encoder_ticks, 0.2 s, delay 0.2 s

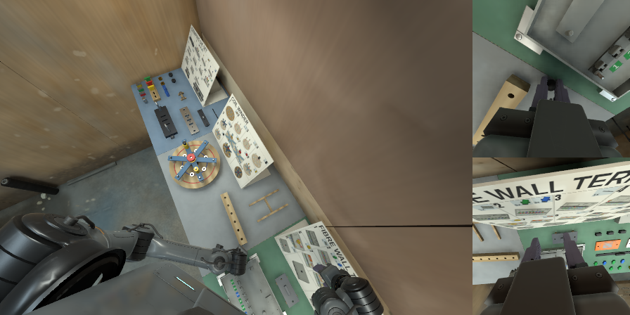R joints -35 10 0 133 45 -102 -9, 220 -325 227, 0 0 -100, -50 -87 0, 46. L joints -5 12 -75 85 6 -72 -31, 106 -34 15, 0 0 -100, -98 19 0, 17. Torso joints 680. Base. Head 29 68. Camera 210 27 968, 33 18 -93, 48 -88 0
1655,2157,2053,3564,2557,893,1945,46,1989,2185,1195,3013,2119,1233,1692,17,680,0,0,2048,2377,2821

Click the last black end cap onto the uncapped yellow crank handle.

1655,2157,2053,3564,2557,893,1944,46,1954,2262,1288,3153,2066,1177,1660,0,680,0,0,2048,2375,2820
